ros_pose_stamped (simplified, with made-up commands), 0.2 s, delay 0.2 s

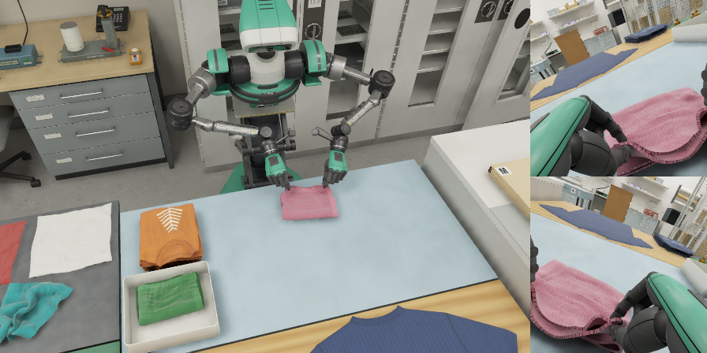R 564 -1 857, 33 29 -90, 94 -9 31, 0, tips 11 37 123, 17 52 124, 6 45 63, -10 43 56, -22 42 51. L 578 145 857, 27 -35 -90, -95 8 -31, 0, tips 17 -38 123, 18 -55 124, 6 -45 63, -10 -43 56, -22 -41 51. Base. Camera 1677 -273 2077, -69 11 -71, 17 99 -1
right_pose: {position: {x: 0.5642, y: -0.0010, z: 0.8570}, orientation: {x: 0.704, y: 0.673, z: 0.226, w: 0.007}}
right_gripper: {position: 0.0000}
right_thumb: {thumb_x: 0.0113, thumb_y: 0.0374, thumb_z: 0.1231}
right_index: {index_x: 0.0173, index_y: 0.0520, index_z: 0.1242}
right_middle: {middle_x: 0.0064, middle_y: 0.0449, middle_z: 0.0628}
right_ring: {ring_x: -0.0100, ring_y: 0.0430, ring_z: 0.0559}
right_little: {little_x: -0.0218, little_y: 0.0418, little_z: 0.0510}
left_pose: {position: {x: 0.5776, y: 0.1445, z: 0.8565}, orientation: {x: 0.640, y: -0.735, z: 0.224, w: 0.012}}
left_gripper: {position: 0.0000}
left_thumb: {thumb_x: 0.0171, thumb_y: -0.0382, thumb_z: 0.1231}
left_index: {index_x: 0.0179, index_y: -0.0549, index_z: 0.1241}
left_middle: {middle_x: 0.0065, middle_y: -0.0450, middle_z: 0.0628}
left_ring: {ring_x: -0.0100, ring_y: -0.0427, ring_z: 0.0558}
left_little: {little_x: -0.0218, little_y: -0.0414, little_z: 0.0509}
base: {forward: 0.0000, left: 0.0000, turn_left: 0.000}

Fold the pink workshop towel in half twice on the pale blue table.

right_pose: {position: {x: 0.5684, y: -0.0020, z: 0.8625}, orientation: {x: 0.704, y: 0.673, z: 0.226, w: 0.007}}
right_gripper: {position: 0.0002}
right_thumb: {thumb_x: 0.0170, thumb_y: 0.0554, thumb_z: 0.1172}
right_index: {index_x: 0.0199, index_y: 0.0350, index_z: 0.1173}
right_middle: {middle_x: 0.0064, middle_y: 0.0444, middle_z: 0.0632}
right_ring: {ring_x: -0.0102, ring_y: 0.0433, ring_z: 0.0557}
right_little: {little_x: -0.0211, little_y: 0.0410, little_z: 0.0517}
left_pose: {position: {x: 0.5809, y: 0.1439, z: 0.8621}, orientation: {x: 0.640, y: -0.735, z: 0.224, w: 0.012}}
left_thumb: {thumb_x: 0.0173, thumb_y: -0.0542, thumb_z: 0.1169}
left_index: {index_x: 0.0194, index_y: -0.0400, index_z: 0.1177}
left_middle: {middle_x: 0.0065, middle_y: -0.0450, middle_z: 0.0627}
left_ring: {ring_x: -0.0101, ring_y: -0.0430, ring_z: 0.0555}
left_little: {little_x: -0.0214, little_y: -0.0414, little_z: 0.0509}
base: {forward: 0.0001, left: 0.0000, turn_left: 0.000}
